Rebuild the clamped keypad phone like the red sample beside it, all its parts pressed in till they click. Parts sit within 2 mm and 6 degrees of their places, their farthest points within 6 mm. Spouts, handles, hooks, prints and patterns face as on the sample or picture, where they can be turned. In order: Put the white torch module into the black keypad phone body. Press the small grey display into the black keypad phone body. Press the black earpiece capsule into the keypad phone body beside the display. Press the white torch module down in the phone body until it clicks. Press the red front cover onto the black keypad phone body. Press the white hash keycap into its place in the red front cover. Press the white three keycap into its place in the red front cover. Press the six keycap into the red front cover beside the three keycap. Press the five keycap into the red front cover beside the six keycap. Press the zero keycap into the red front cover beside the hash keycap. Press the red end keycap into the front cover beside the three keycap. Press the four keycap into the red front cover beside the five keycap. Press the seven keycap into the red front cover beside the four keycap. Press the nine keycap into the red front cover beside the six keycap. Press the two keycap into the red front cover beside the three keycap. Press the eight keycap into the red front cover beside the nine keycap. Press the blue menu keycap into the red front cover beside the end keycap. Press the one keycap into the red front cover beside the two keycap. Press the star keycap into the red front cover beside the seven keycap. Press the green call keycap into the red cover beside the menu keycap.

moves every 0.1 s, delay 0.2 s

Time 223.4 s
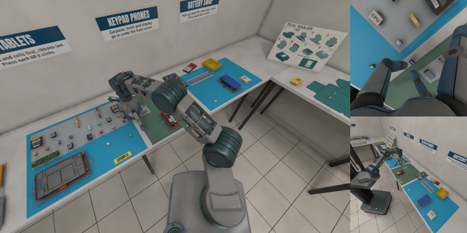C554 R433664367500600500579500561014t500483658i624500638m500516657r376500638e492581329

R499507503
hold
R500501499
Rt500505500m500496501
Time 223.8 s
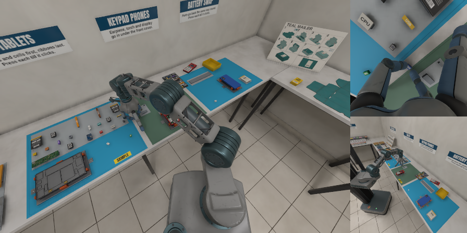C554 R432668369500600500581500558014t500483658i624500638m500516657r376500638e489584330

hold
Rt500506500m500495500
Rt500506500m500494500
Rt500506500m500494500
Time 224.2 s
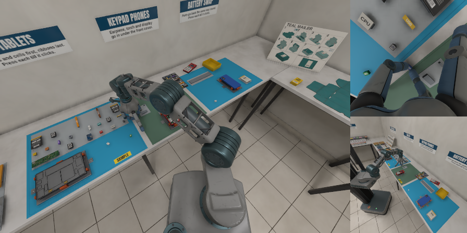C554 R432668369500600500581500558007t500488658i624500638m500514658r376500638e489584330

Rm500494500
Rt500505497i499500501m500492496
Rt500512493i497500503m500482489r503500503
Rt500516490i494500505m500476484r505500505
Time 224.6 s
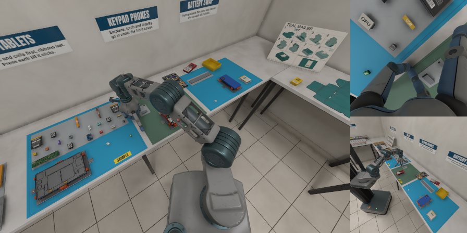C554 R432668369500600501581500558000t500493658i624500638m500509659r376500638e489584330

Rt500521486i493500506m500470478r507500506
Ri493500506r508500506
Ri493500505r507500506
Rt500521487i493500505r507500505
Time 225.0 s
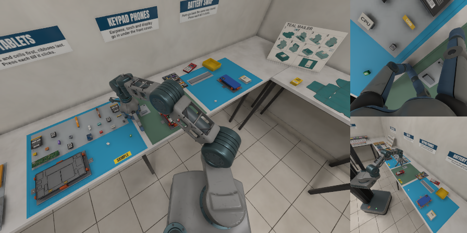C554 R432668369500600500581500558000t500493657i618500643m500508658r382500643e489584330

Ri493500505r507500505
Ri493500505
R500500500i493500505r505500503
R500497500i496500502
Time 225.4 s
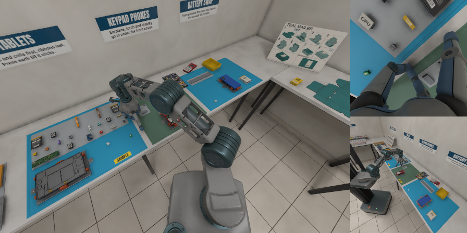C554 R432668369500600500581500558000t500493658i610500649m500508658r390500650e489584330

R502491500i500500499r503500502
R510478500i503500498r504500502
R521469500i502500499
R534472501i496500502r502500501
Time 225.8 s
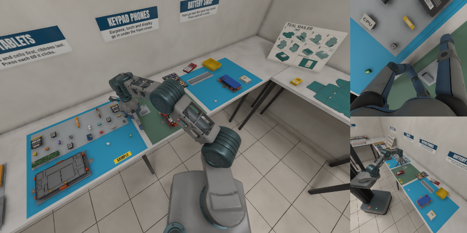C554 R432665369500600500581500558000t500494658i606500652m500508658r394500652e490583330

R543482501499501500500i498500501r503500501
R548491501e539483497
R548497501i498500501r503500501e538486496
R548499501i497500502r504500502e537488495
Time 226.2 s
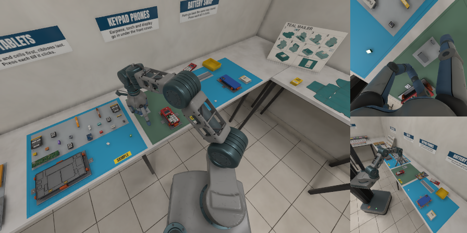C554 R447655370500600500582500557000t500494658i605500653m500508658r398500654e502574328

R547500501
R547501501
R546502501i500500499
R542503501500501499500
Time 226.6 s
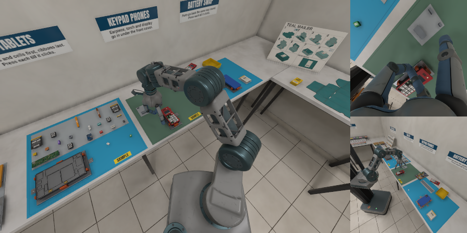C554 R468655370499600500582500557000t500494658i603500654m500508658r402500656e518568326

R537505500
R525507500i496500502
R515507500
R506504500
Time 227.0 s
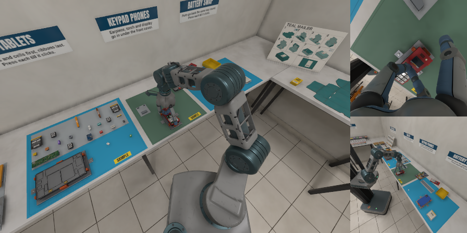C554 R485657371500600500582500557000t500494658i603500653m500508658r403500656e530564323

hold
hold
R499502500
R499504500
R499505500
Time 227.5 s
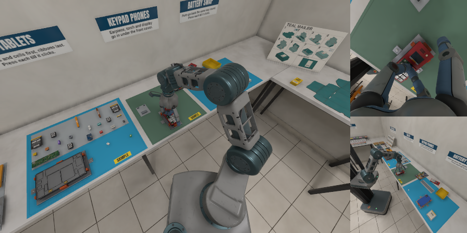C554 R488658371500600500582500557000t500494658i598500655m500508658r403500656e533563323

R500505500
R500505500
R500506500i499500500
R500509500
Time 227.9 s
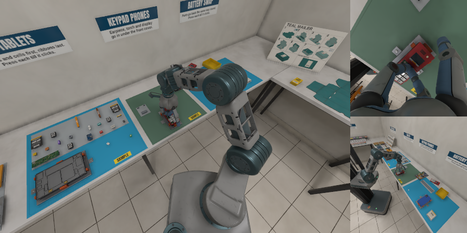C554 R487660371500600500582499557000t500494658i598500656m500508658r403500656e532564323

R500511500
R500511499
R500511500499500500500
hold
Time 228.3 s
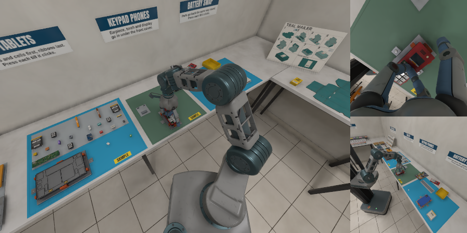C553 R487661371500600501582499557000t500494658i597500656m500508658r403500656e531564324

hold
R499505499
R500500499r499500500
R500499499t500514491i507500497m500477485r493500496
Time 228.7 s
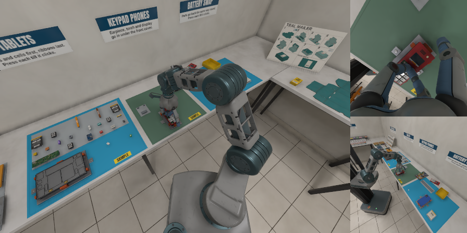C553 R487661371500600501582500557000t500494658i597500656m500508658r403500656e531564324

Rt500503496i518500490m500492494r482500489
Rt500494500i521500487m500504499r482500489
Ri516500489m500505500r486500490
R499499500t500495501i511500491r487500490
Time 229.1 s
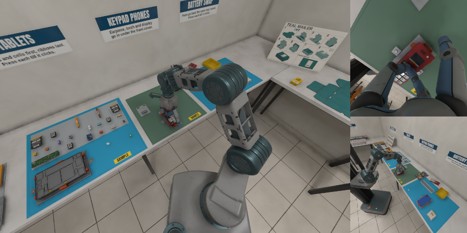C554 R487661371500600500582500557000t500493657i604500653m500508658r396500653e532564323

Ri507500493
hold
hold
R501499500i501500500
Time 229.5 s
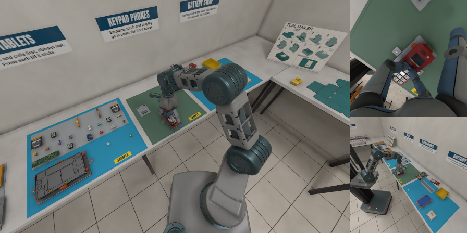C554 R487661371500600500582500557005t500488657i621500640m500512657r378500640e532564323

R501498500i501500500m500502500
R500495500m500501500
R502492501t500496500m500504500
R510490505500503500500
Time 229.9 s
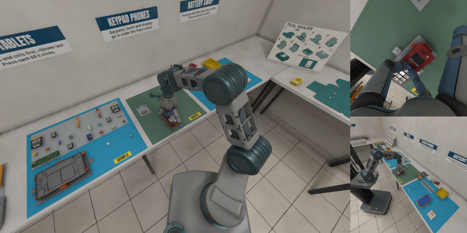C554 R487660371500600500582500557006t500487657i624500638m500513658r376500638e532564323

R522490510500506500500
R535492515500508500500m500501500
R545495519500509500500
R550498522500510500500e526502504
